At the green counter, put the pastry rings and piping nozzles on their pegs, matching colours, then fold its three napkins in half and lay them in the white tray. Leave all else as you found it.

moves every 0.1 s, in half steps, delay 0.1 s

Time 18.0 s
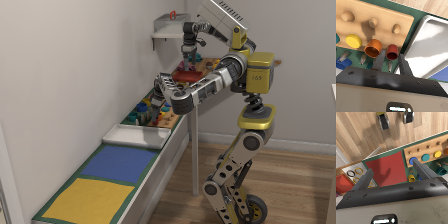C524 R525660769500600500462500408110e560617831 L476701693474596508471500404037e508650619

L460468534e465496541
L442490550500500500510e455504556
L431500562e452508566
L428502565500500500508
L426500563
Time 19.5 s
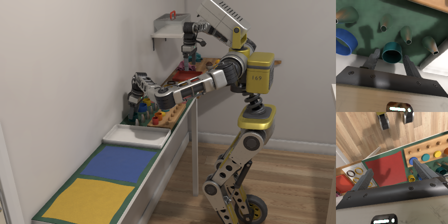C524 R525660769500600500462500407110e560617831 L446708719474596508471500404065e491657650

L500506500
hold
hold
L499500498500500500495
hold
L500500500500500500495
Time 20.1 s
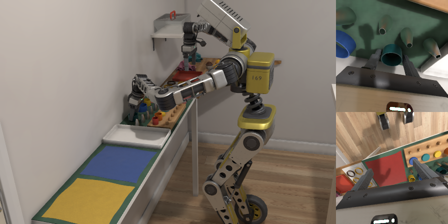C524 R525660769500600500462500408110e560617831 L446710719474596508471500404060e492658650

hold
L500500500500500500495
hold
L500500500500500500495
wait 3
R492502509501500502500 L500486500
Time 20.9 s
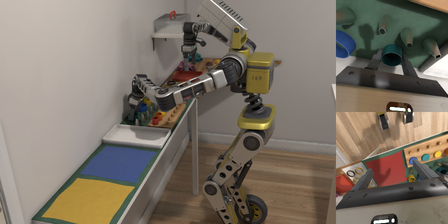C524 R525660769500600500462500408110e560617831 L446710719474596508471500404052e492658650

R485504519501498504494 L500468500
R481508527501498504500 L500452500
R476510531502498506496 L502446499e494472500
R472508532502498506500 L507444502
R472508532502498506497 L519448507
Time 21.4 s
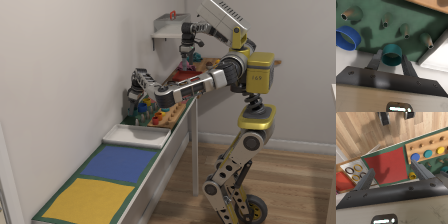C524 R522661773497600501463500407101e562619833 L446702719474596508471500404052e491654649

R475510533502498508500 L541466516
R475510533502498508496 L565484526
R473508534502498506500 L581496531
R473508534504498505496 L587500531
R474508531504498507500 L587500531499500498500
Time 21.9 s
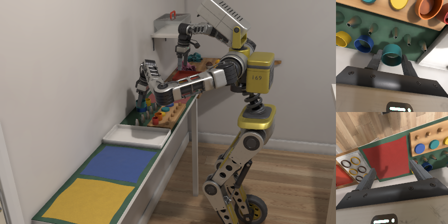C524 R514663782491600503465499406093e565622836 L457693723474596508471500404052e490652650

R474508531502498508497 L587500531e494502527
R473508534502498506500 L583502530
R473508534502498506496 L576502526
R472510532502498506500 L559510521
R473510534502498508496 L543518516
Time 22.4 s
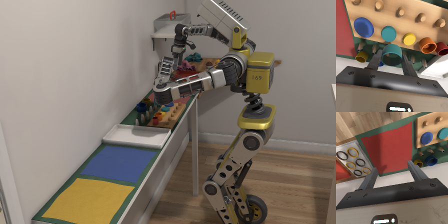C524 R507666791486599505467500406083e567625838 L480693731474596508471500404052e489654657

R475508533502498508500 L524528509
R474508531502498506497 L509532503
R472508532502498506500 L500530500
R472508532502498508496 L500524500
R474508531502498508500e508500504 L500518500
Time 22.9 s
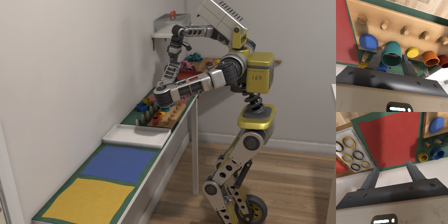C524 R499668801480598506469500405075e568627839 L488700734475596508471500404052e489658659

R476508531504498505500 L500516500
R481506525504498505500 L499516498
R486506517501498504500 L500514500
R493502511 L500508500
hold
